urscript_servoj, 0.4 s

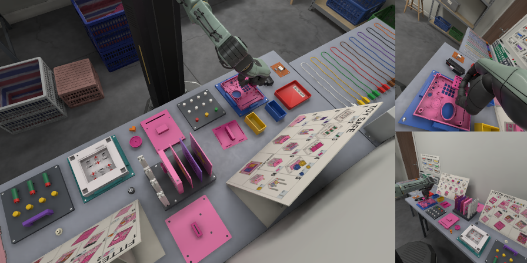R joints 29 -9 104 37 -94 -86, 402 -36 62, 0 0 -100, 49 87 0, 0, tips 22 47 129, 25 64 131, 8 54 76, -13 51 68. Torso joints 792. Base. Camera 573 -624 770, -26 37 -89, 80 60 1
servoj([0.4987, -0.1535, 1.8127, 0.6424, -1.6333, -1.5022])
rq_move(255)
set_thumb([0.022, 0.047, 0.129])
set_index([0.025, 0.064, 0.131])
set_middle([0.008, 0.054, 0.076])
set_ring([-0.013, 0.051, 0.068])
set_torso([0.792])
set_base([0.000, 0.000, 0.0000])

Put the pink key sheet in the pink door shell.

servoj([0.5293, -0.1530, 1.7248, 0.6244, -1.6327, -1.6173])
set_thumb([0.024, 0.053, 0.126])
set_index([0.026, 0.058, 0.128])
set_middle([0.008, 0.053, 0.076])
